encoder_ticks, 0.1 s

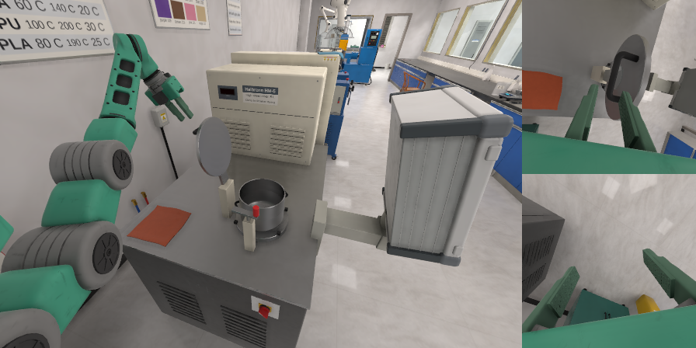R joints -14 -45 94 66 116 153 130, 378 -140 973, 0 0 -100, 0 -100 0, 104. L joints 71 78 28 17 152 142 115, 320 845 1291, 47 2 -88, 68 -65 34, 33. Torso joints 302. Base. Head 63 35. Camera 239 79 1543, 37 74 -57, 89 -45 0
1887,1535,3116,2799,3364,3789,3525,104,2857,2933,2370,2244,3778,3667,3362,33,302,0,0,2048,2770,2443

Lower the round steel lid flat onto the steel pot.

1887,1535,3117,2798,3364,3789,3525,104,2855,2925,2374,2251,3778,3663,3367,33,302,0,0,2048,2770,2443
